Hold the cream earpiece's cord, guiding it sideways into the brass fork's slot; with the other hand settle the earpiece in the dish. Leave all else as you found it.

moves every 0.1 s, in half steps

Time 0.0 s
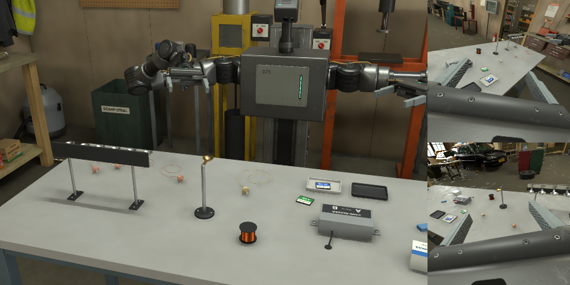C524 R475604591518517403402490480110e415621683 L627604561409511460460503592110e720615646

R500500500500500500496 L500500500500500500492
R501502498 L495502497503498499500
R501504494500498500495 L485506495504496500483
R503508486500494500500 L468512489510490498500
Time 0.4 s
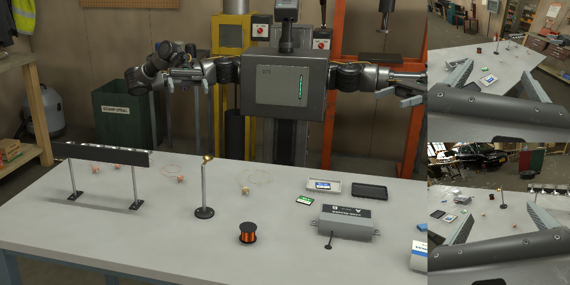C524 R476604590519517403403489480103e415621683 L626605561410511458458501591093e720615645

R504514478501490498496 L450520484517484497492
R509520469501488498500 L431526477521480497500
R510524462501486498496 L418530473526476497492
R512526461503484499500 L412534470529474496500
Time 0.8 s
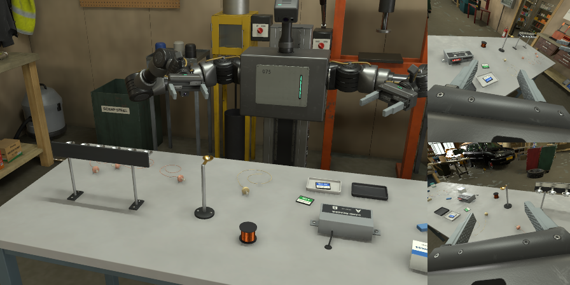C524 R477608584527518405405491471095e416627681 L612611556417521448446488583077e715618634

R512526461503484499496 L410536469531472495491
R512524461501484498500 L412534470531472495500
R511526461501484498496 L411534472529472494492
R511526461502484496500 L410536471529472494500e399474397
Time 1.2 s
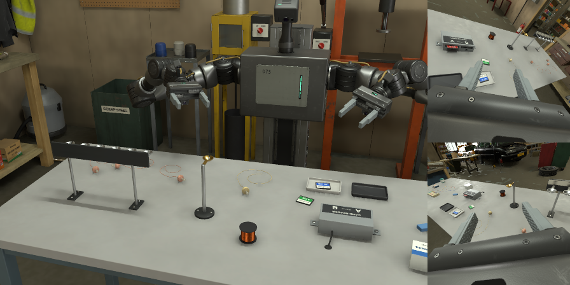C524 R480613576537519409408492461087e418633678 L594618550428534440431474568060e700618613

R511526461502484496497 L410536471529472494492
R512526461501484498500 L411536472531472495500
R511524463503484499496 L413536473531472495491
R511524463503484499500 L412536474531472495500
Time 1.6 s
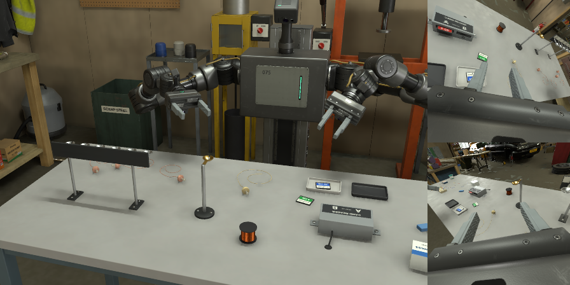C524 R482618568548520414413494451080e421638673 L577625544441549436419464547043e678612595

R512524461503484499496 L410536475529472494493e372436448
R511526461501486498500 L410538475531472495500e373416464
R510524462501486498496 L412536474529470494500e376418476
R511526463501484498500 L413536477531472495500e368426486
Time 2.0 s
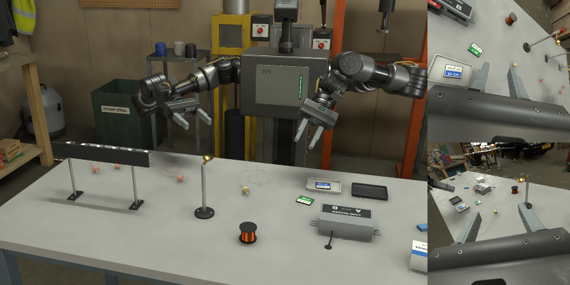C524 R484623560556520420419495442072e425639667 L559632539455564438411460523036e653598587

R511524463503484499496 L414536475531472495500e365442494
R511526461503484499500 L412536474531472495500e360452502
R511524463503484499497 L411536476530472497500e355466509
R511526463501484498500 L410534478529472496500
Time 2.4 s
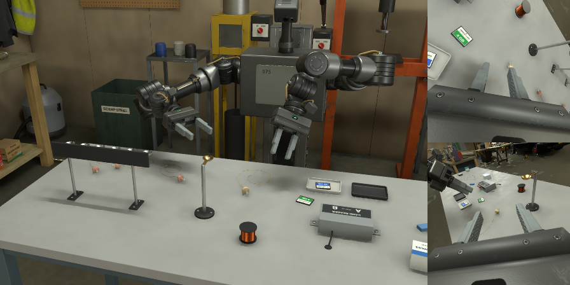C524 R486628553566521427426497433065e429639660 L542639534468577445408460497036e626589586

R511524463501486498496 L413536477529472496500
R511524461503486499500 L418540477529476496500
R511524461503486499500 L427548475526480497500
R511522465503486499500 L445550475518484500500
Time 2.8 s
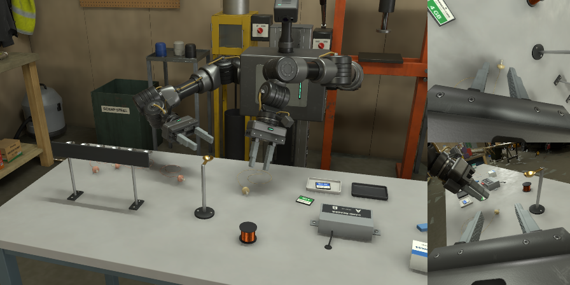C524 R488633546572521434433498426061e435637652 L528646530478586455409465478036e594590593

R511522470501488498500 L461550476509490500500e389534548
R507514477501490498500 L478540478e424532536
R506512483503492499500 L488526483e455524523
L495516488e483516507
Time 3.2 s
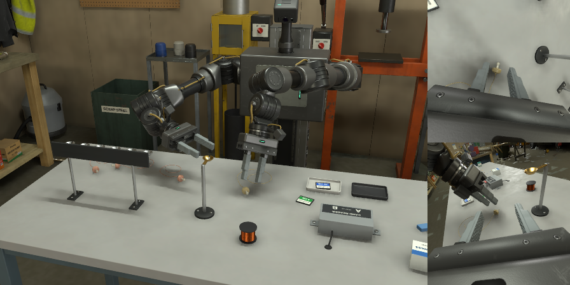C524 R490636541577521440439500421061e440634646 L522654526480588458410466472036e577597601

Le495506502
hold
R500500500
R500500500
L500502500500500500485
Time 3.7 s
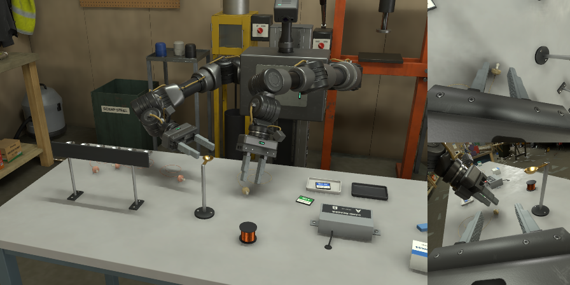C524 R490636541577521440439500421061e440633645 L522655526480588457410466472036e577598601

L501506498
L497510496502504501482
L495520491502506501500e493514501
L493526488500506500500e492516503
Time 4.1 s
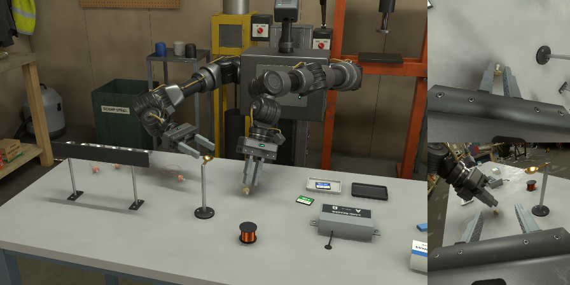C524 R490636541577521440439500421061e440633645 L521657525478588459410466474018e575599601

L495530487500504500500e489524504
L495526488e483528507
L493518492e487520505
L496510496500502500500
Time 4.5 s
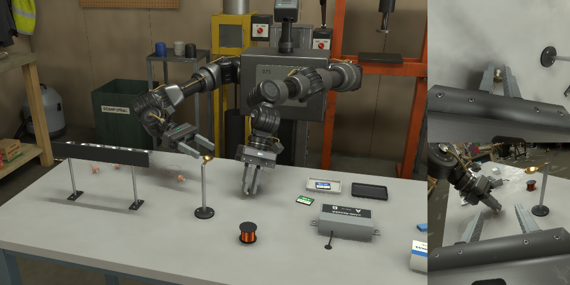C524 R490636541577521440439500421061e440633645 L520662523478589459409466476018e573604602

L499504497
hold
hold
L500500500500500500482
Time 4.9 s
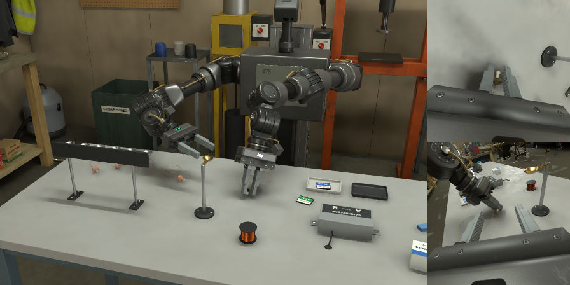C524 R490636541577521440439500421061e440633645 L520663522477589460409466476018e573604602

hold
hold
hold
hold
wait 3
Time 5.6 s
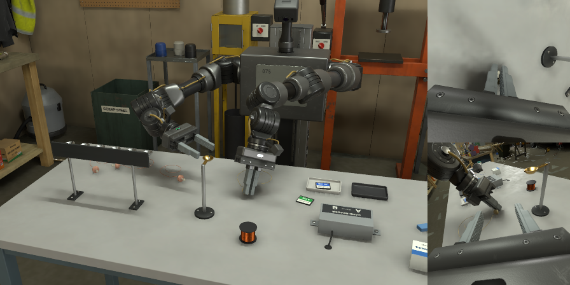C524 R490636541577521440439500421061e440633645 L520663522477589460409466476007e573605602

L503492504
L505482507e524470487
L507466512497500501500e546450478
L510454516493502501500e557442475
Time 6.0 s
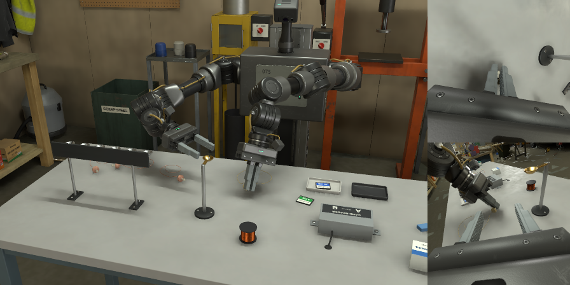C524 R490636541577521440439500421061e440633645 L521659524477588458409465477007e577600600

L505442516487506503500e568440476
L501438512480510504500
L495440506473514505500
L490440502468516506500
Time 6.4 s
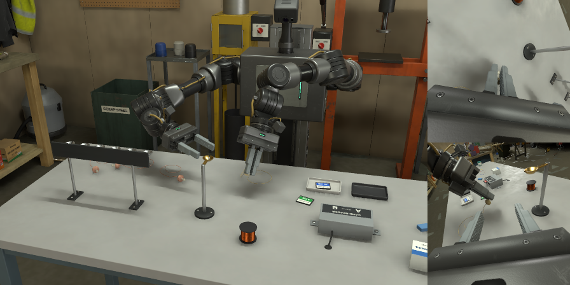C524 R490636541577521440439500421061e440633645 L520647526472580447409461489007e590588596

L489442499465516507500
L488442496463516506500
L487444498463516506500
L487442498463518506500
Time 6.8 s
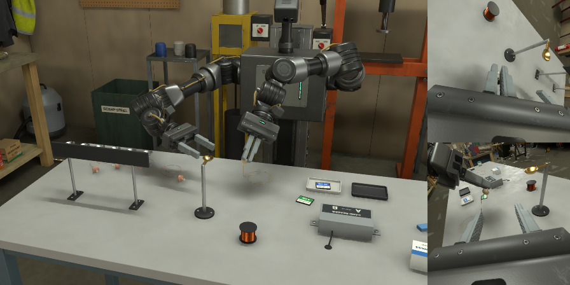C524 R490636541577521440439500421061e440633645 L518635525462564433410457509007e600582594

L487442500463518506500
L487442498463516506500
L488444501463516506500
L487442500463518506500
